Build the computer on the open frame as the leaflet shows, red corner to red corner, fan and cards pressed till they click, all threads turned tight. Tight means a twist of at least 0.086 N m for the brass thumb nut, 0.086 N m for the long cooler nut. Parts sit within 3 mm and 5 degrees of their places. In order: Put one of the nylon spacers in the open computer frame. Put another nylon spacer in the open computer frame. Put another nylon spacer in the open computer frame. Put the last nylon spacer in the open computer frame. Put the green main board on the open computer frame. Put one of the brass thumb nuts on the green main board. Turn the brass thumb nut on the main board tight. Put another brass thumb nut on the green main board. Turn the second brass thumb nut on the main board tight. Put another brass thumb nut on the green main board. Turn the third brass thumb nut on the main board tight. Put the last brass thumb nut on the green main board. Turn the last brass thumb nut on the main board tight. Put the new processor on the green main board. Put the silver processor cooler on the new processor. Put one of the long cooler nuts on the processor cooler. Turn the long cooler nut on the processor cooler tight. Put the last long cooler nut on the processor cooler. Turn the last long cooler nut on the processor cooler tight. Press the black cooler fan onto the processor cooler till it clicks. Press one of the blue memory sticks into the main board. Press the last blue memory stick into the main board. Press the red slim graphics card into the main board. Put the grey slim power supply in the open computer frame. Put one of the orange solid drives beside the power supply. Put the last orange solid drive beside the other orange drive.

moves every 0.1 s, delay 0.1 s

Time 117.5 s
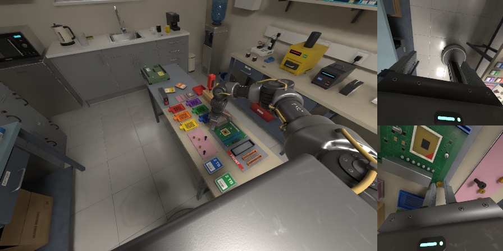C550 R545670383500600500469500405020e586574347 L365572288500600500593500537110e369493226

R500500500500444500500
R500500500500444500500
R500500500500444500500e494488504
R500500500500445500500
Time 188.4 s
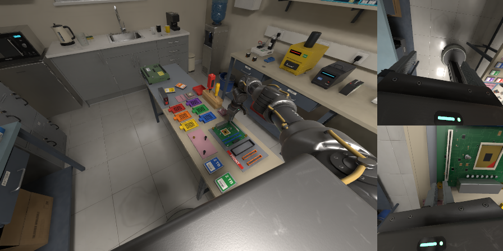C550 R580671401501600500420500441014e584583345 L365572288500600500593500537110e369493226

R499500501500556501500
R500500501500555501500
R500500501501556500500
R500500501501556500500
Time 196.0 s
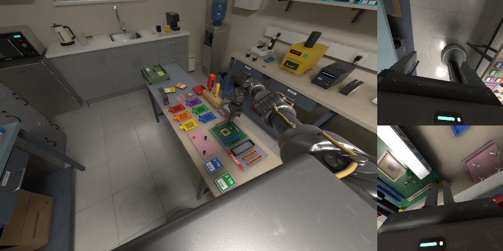C550 R580671401500600500489500599014e586588343 L365572288500600500593500537110e369493226

R500499500500446500500
R500500500500447500500
R501500500500447500500
R501500500500446500500
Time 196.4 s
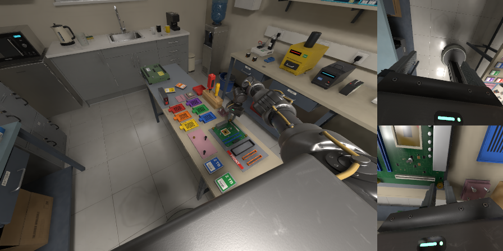C550 R580671401500600500422500562021e585586343 L365572288500600500593500537110e369493226

R500500500500447500500
R499500500500446500500
R500499500500447500500
R500500500500450500500
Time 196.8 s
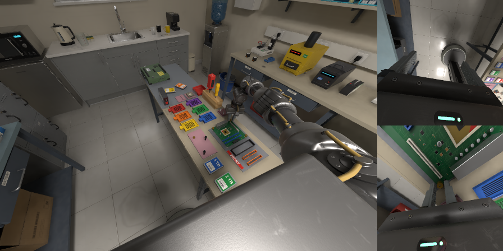C550 R580671401500600500401500488021e585585344 L365572288500600500593500537110e369493226

R500502499500468500500
R500503499500488500500
R500502500
hold
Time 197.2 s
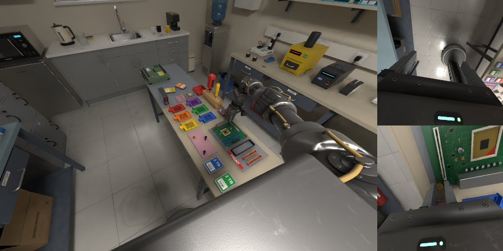C550 R580672401500600500413500451021e585584344 L365572288500600500593500537110e369493226

hold
R500500500500501500489
hold
hold
hold
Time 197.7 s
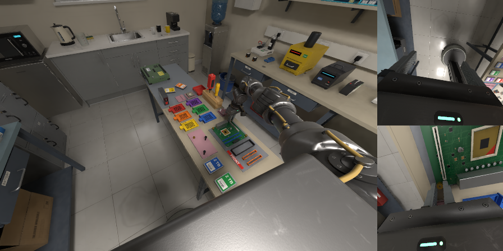C550 R580672401500600500412500452015e584584344 L365572288500600500593500537110e369493226

R500500500500503500500
R500500500500522500500
R500500500500543500495
R500500500500552500500e499500501
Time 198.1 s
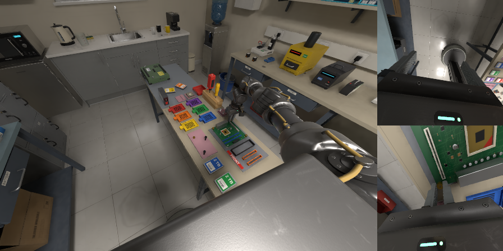C550 R580672401500600500404500473014e584585344 L365572288500600500593500537110e369493226

R500500499500554500500
R500500499500555500500
R500500499500555500500
R500500500500555500500
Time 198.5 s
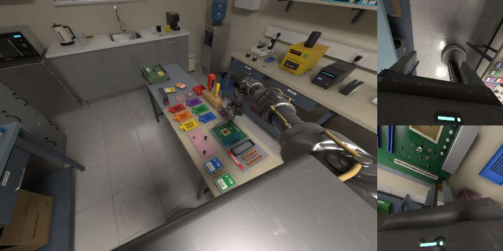C550 R580672401500600500414500551014e585585344 L365572288500600500593500537110e369493226

R499500500500547500510
R499500500500510500506
R500500500500469501500
R500499500500449501500
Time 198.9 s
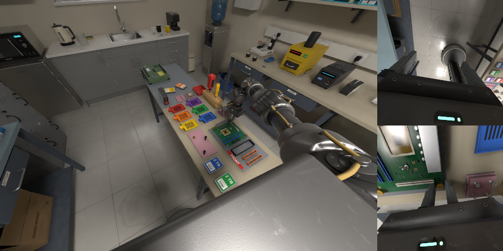C550 R580672401500600500437500578022e584586344 L365572288500600500593500537110e369493226

R501499500500446500500
R500499500500446500500
R500500500500445500500
R500500499500445500500
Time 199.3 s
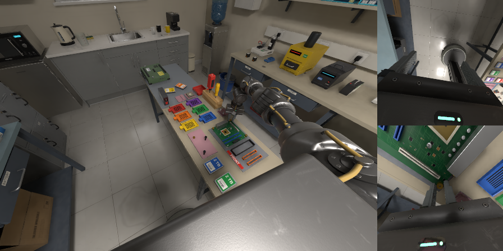C550 R580672401500600500400500510020e584585344 L365572288500600500593500537110e369493226

R500500500500449500500
R500500500500468500500
R500500500500488500500
hold
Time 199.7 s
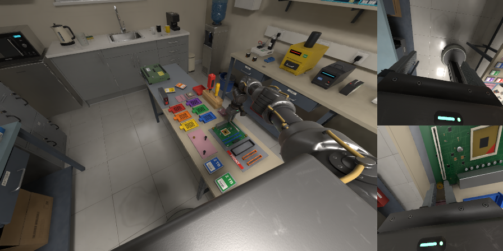C550 R580672401500600500412500452020e583584345 L365572288500600500593500537110e369493226

R500499500500500500490
hold
hold
hold
R500500500
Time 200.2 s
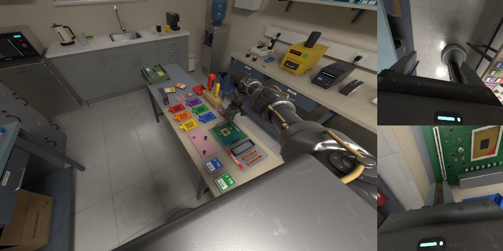C550 R580672401500600500412500452014e584584345 L365572288500600500593500537110e369493226

hold
R500500500500504500495
R500500500500523500500
R500500500500543500500
R500500500500552500500
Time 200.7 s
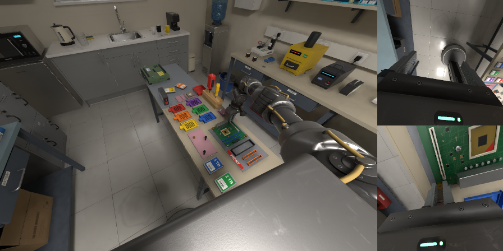C550 R580672401500600500407500464014e583584345 L365572288500600500593500537110e369493226

R500500500500554500500
R500500500500555500500
R500500500500555500500
R500500500500555500500
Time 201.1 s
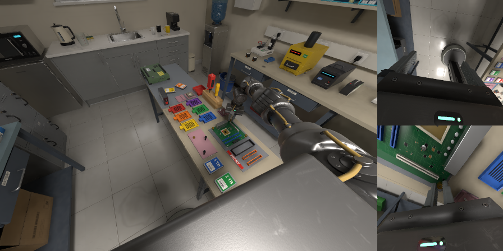C550 R580672401500600500409500542014e584585344 L365572288500600500593500537110e369493226

R500500500500547500510
R500500500500510500506
R500500500501469500500
R499500500501449500500
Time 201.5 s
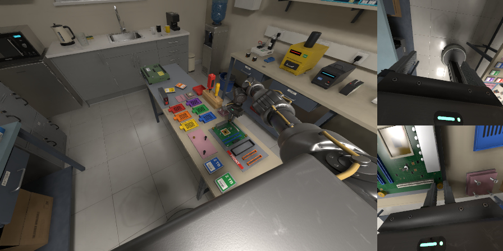C550 R580672401500600500444500583023e584586344 L365572288500600500593500537110e369493226

R500500499500446500500
R500499500500446500500
R500500500500446500500
R500500500500445500500
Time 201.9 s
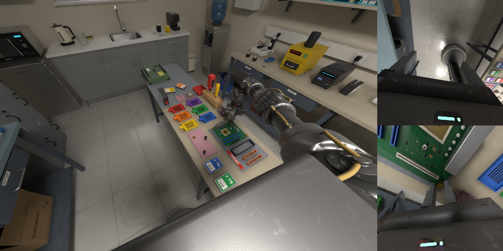C550 R580672401500600500402500519020e585586344 L365572288500600500593500537110e369493226

R500500500500449500500
R500500500500467500500
hold
hold
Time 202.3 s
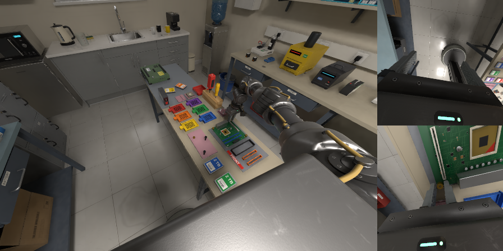C550 R580672401500600500412500453020e584584344 L365572288500600500593500537110e369493226

R500499500500500500490
hold
hold
hold
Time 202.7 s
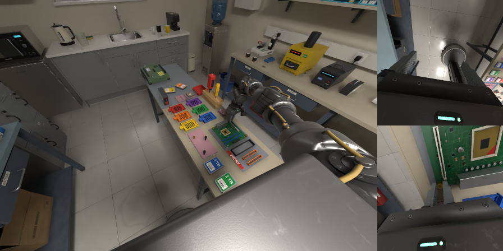C550 R580672401500600500412500452014e584584344 L365572288500600500593500537110e369493226

R500500499500504500500
R500500499500521500495
R500500499500539500500
R500500499500547500500
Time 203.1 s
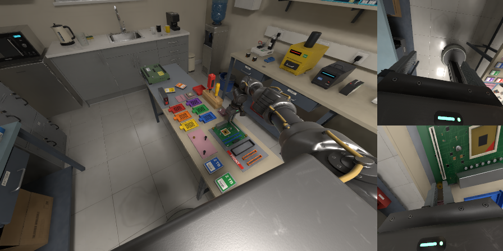C550 R580672401500600500407500463014e585585344 L365572288500600500593500537110e369493226

R500500499500549500500
R500500499500549500500e497498503
R500500499500550500500
R500500499500549500500
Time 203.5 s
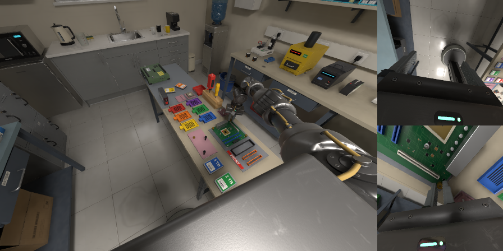C550 R580672401500600500406500533014e585585344 L365572288500600500593500537110e369493226

R500500499499546500500
R499500500500529501500
R499500500500511500500
hold
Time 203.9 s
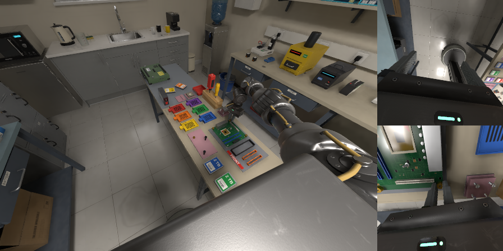C550 R580672401500600500442500581014e584586344 L365572288500600500593500537110e369493226

hold
R500500500500480500510
R500500500500459501506
R500500500500451500500
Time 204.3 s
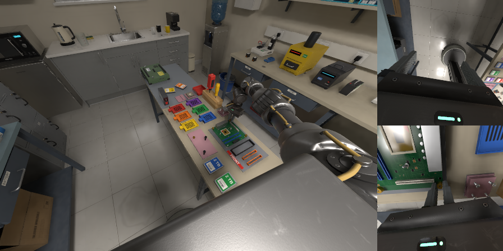C550 R580672401500600500435500576020e584585344 L365572288500600500593500537110e369493226

R500499500500450500500
R500499499500450500500
R501500499500451500500
R500500500500451500500
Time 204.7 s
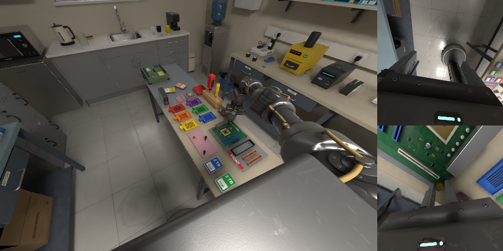C550 R580672401500600500401500512024e584584344 L365572288500600500593500537110e369493226

R500500500500454500500
R499499500500471500500
R500500500500490500500
R500500500
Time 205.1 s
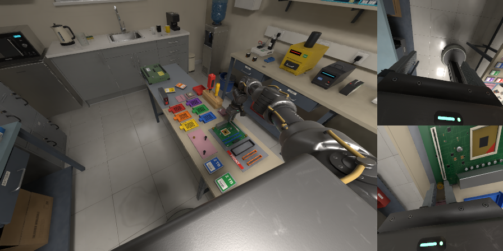C550 R580672401500600500412500453020e584583345 L365572288500600500593500537110e369493226

R500500500500500500490
hold
hold
hold
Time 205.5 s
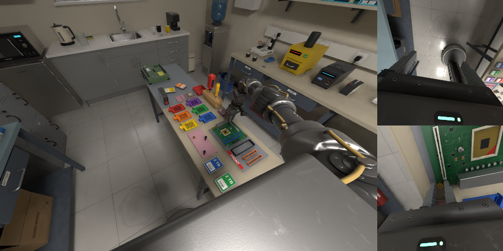C550 R580672401500600500412500452016e584583345 L365572288500600500593500537110e369493226

R500500499500504500500
R500500499500523500500
R500500499500543500495
R500500499500552500500
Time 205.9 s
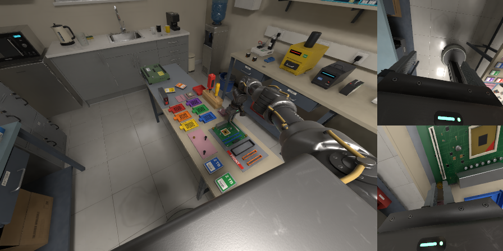C550 R580672401500600500407500464015e584584344 L365572288500600500593500537110e369493226

R500500499500554500500
R500500499500555500500
R500500499500555500500
R499500499500554501500
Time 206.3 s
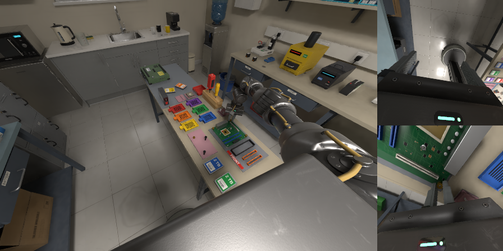C550 R580672401500600500409500542014e585585344 L365572288500600500593500537110e369493226

R499500499500547501510
R499500500500510500506
R499500500500470500500
R500499500500449500500
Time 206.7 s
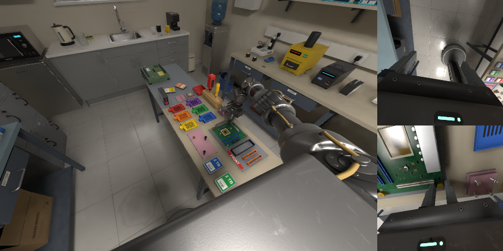C550 R580672401500600500444500583024e584586343 L365572288500600500593500537110e369493226

R501499500500445500500
R501499500500445500500
R500500500500445500500
R500500500500445500500
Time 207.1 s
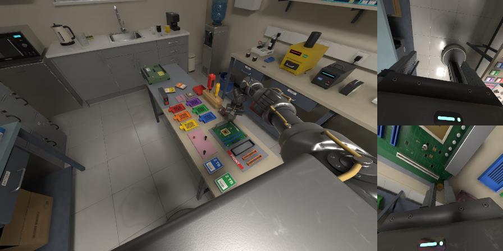C550 R580672401500600500402500519020e585585344 L365572288500600500593500537110e369493226

R499500500500449500500
R499500500500468500500
R500500500500488500500
hold
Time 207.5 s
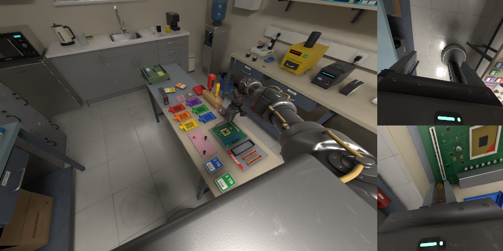C550 R580672401500600500411500453020e585584344 L365572288500600500593500537110e369493226

R500499500500500500489
hold
hold
hold
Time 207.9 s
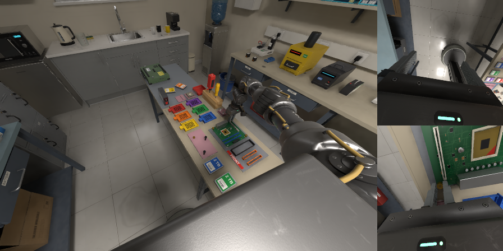C550 R580672401500600500413500452015e584584344 L365572288500600500593500537110e369493226

R500500500500504500500
R500500500500523500494
R500500500500543500504
R500500500500553500500
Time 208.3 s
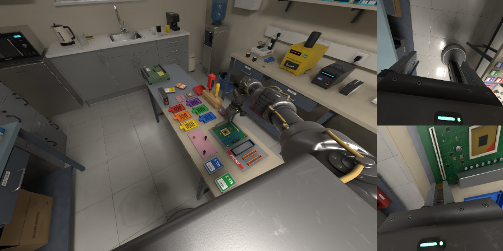C550 R580672401500600500407500464015e584584344 L365572288500600500593500537110e369493226

R500500500500555500500
R500500500500554500500
R500500500500555500500
R500500500500555500500
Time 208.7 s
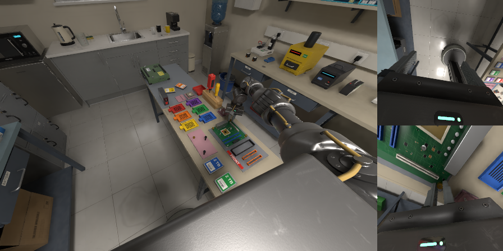C550 R580672401500600500409500541015e584585344 L365572288500600500593500537110e369493226

R500500500500548500510
R500500500500510500506
R500500499500469500500
R500499500500449501500
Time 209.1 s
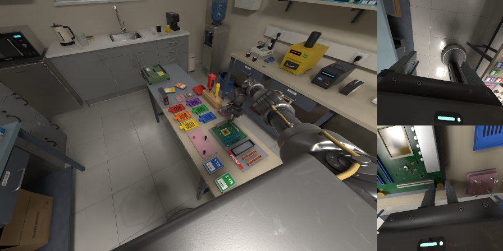C550 R580672401500600500444501583025e584586344 L365572288500600500593500537110e369493226

R500499500500445501500
R500500500500445500500
R500500500500446500500
R500500500500445500500
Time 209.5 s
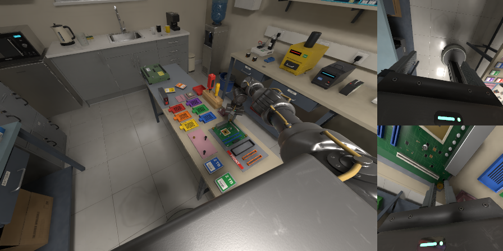C550 R580672401500600500402500519021e584585344 L365572288500600500593500537110e369493226

R500500500500449500500
R500500500500469500500
R500499500500488500500
hold
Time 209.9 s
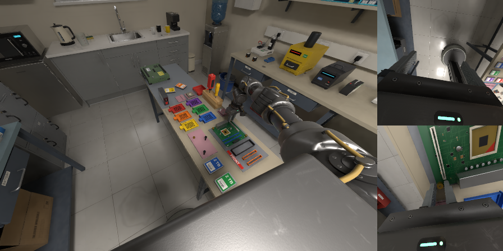C550 R580672401500600500411500454021e583584345 L365572288500600500593500537110e369493226

R500500500500500500489
R500500499
hold
hold
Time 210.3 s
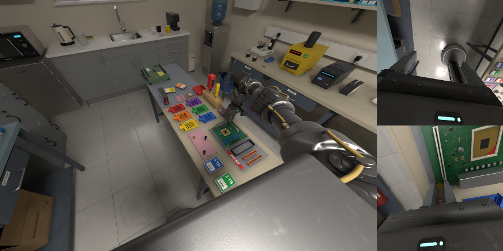C550 R580672401500600500412500452015e583584345 L365572288500600500593500537110e369493226

R500500499500504500500
R500500499500521500494
R500500500500539500504
R500500499500547500500
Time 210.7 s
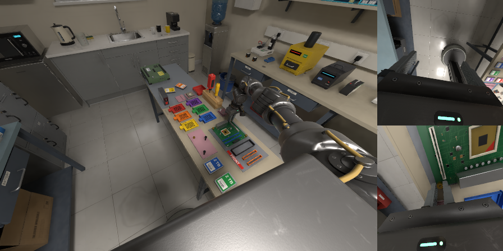C550 R580672401500600500407500463015e584584344 L365572288500600500593500537110e369493226

R500500499500549500500
R500500499500549500500
R500500499500549500500e500500500
R500500499500550500500
